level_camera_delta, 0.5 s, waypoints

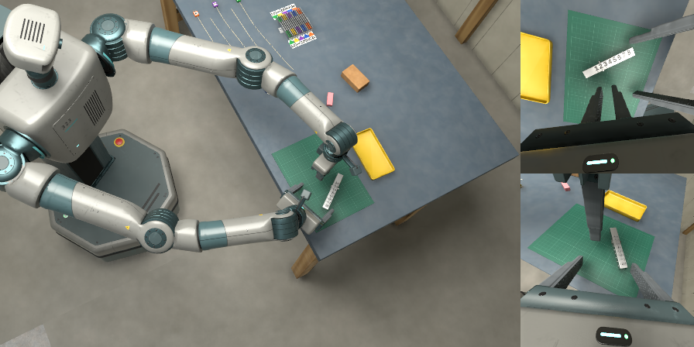R 266 1454 464, 47 72 52, 74 1 -68, 115. L 292 1432 546, 0 100 0, -68 0 -74, 22. Camera 1482, 6 93 35, 100 -6 0

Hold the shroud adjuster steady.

R501506502500500500485 L500500500500500500500
